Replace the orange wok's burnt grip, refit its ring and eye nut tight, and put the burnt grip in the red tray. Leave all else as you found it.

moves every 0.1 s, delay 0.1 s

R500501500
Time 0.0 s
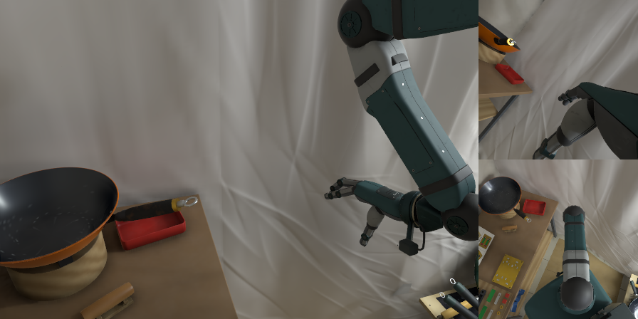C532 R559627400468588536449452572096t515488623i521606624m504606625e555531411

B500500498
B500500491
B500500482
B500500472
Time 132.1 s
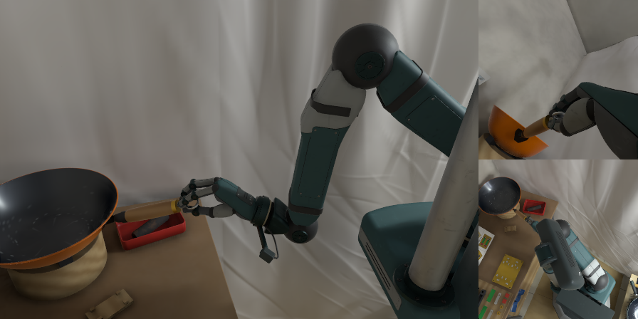C532 R474618397406533510468406507004t515537625i524556626m506557625e549541392

hold
hold
R500501500
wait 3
R499502500t501507498i499496499m500497499
R498502500t500501500i500499500m500499500
Rt500498500i500502500m500502500
R498502501t500496500i500504500m500504500
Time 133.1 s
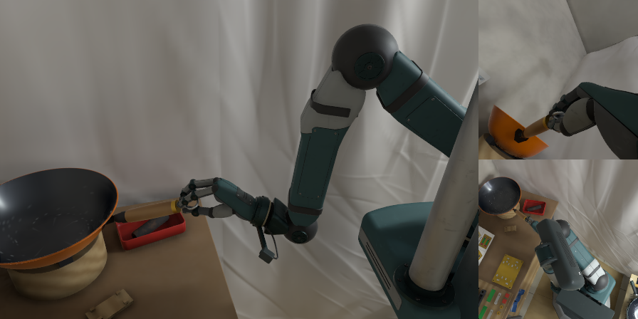C532 R474618397406533510468406507005t515537625i524556626m506557625e549541392

Rt500493500i500508500m500508500
Rt500485499i501517499m500517500
Rt500488499i500513499m500512500
Rt500493500i500507500m500506500
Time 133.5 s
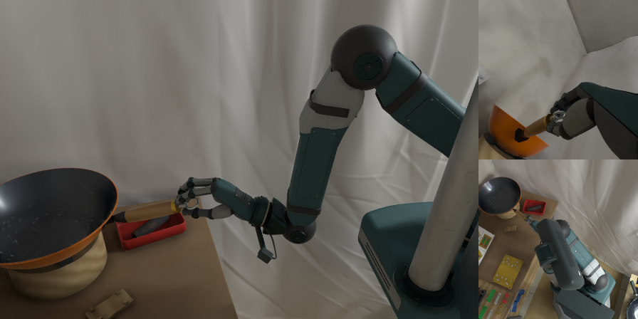C532 R474618398406533510468406507022t515529625i524565626m506566625e549541392

Rt500498500
Ri500499500
hold
hold
R501500500501500498500
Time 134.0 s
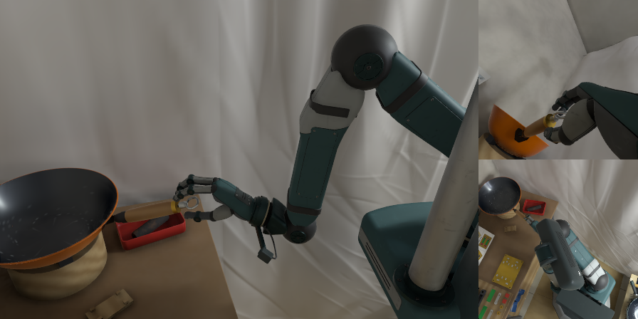C532 R474618398406533510468406507035t515522624i524572625m506572625e549541392

R502499499504501494500
R502497498507501489500
R502496498510502483500
R503496498513501479500
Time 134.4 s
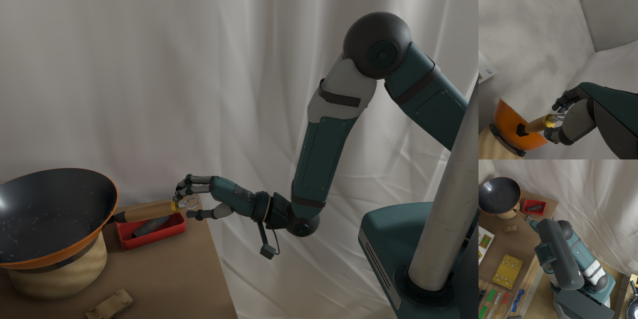C532 R474617397411543514457410501035t515522624i524572625m506572625e553537391

R505495498515500476500
R505495498515499476500
R504496498513498478500
R503497498510497482500
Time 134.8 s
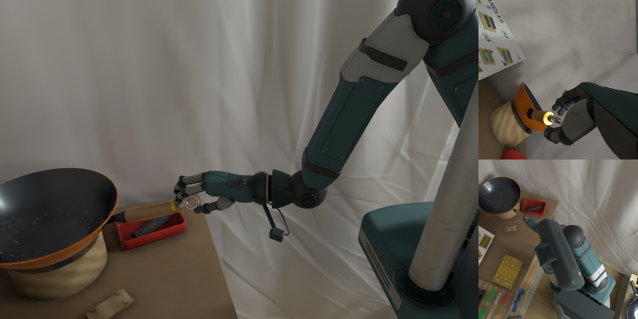C532 R477616397429565526430430483035t515522624i524572625m506572625e569523388

R502498498507498487500
R501499499505498491500
hold
hold
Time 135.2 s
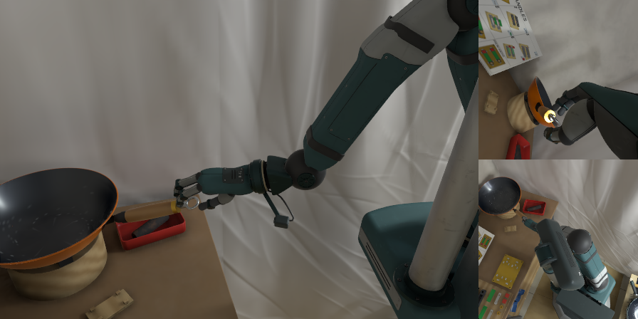C532 R478615397440574531420445474035t515522624i524572625m506572625e579517387

hold
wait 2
R501500501494502501500t500509500i500491500m500491500
R501500501488504501500t500512500i500488500m500488500
R501500501491503501500t500506500i500494500m500495500
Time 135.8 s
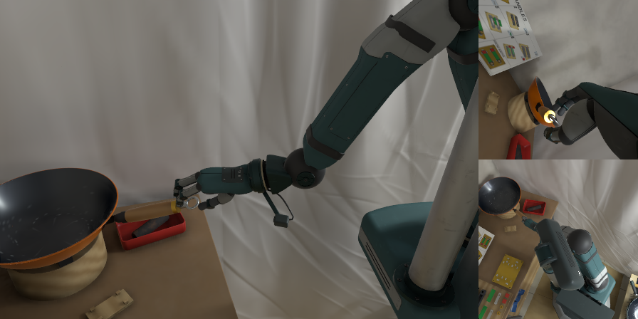C532 R478615397440575529420444477032t515523624i524570625m506570625e579517387

Rt501505499i499498499m500498499
Rt500503500i500497500m500497500
R500501501496501500500t500501500i500498500m500498500
R500500503478508502500t500504499i500496499m500497499
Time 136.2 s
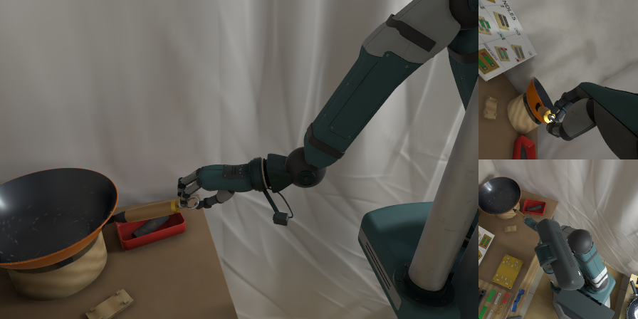C532 R478615397440576525420442484015t515532624i524562625m506563625e580517387

R501500505458515505500t500501500i500499500m500499500
R501501507449518506500t500505499i500498500m500498500
R501502507448518506500t501508498i499497500m500496499
R502504506447519505500t501509497i499497499
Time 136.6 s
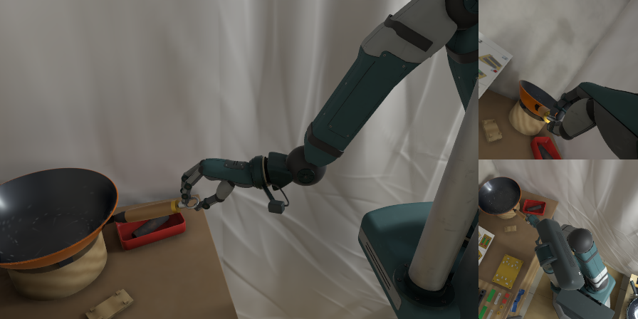C532 R478615397438578496424441528012t515533624i524559625m506561625e579517388

R502505506447519505500t501508498i499497499m500496498
R502505505447519506500t501505499i500499500m500497499
R502506504448519506500t501504499
R502507503448518505500t500501500i500501500m500499500
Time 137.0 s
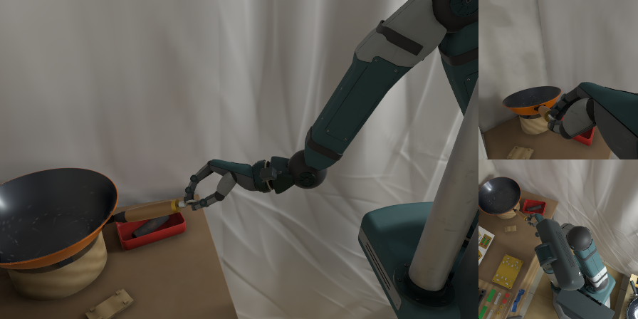C532 R478616398426554460443481580007t515536624i523557624m507559625e576519390

R502507501448518505500
R502507499448518505500
R502507498449518505500t500501500
R502507497449518505500
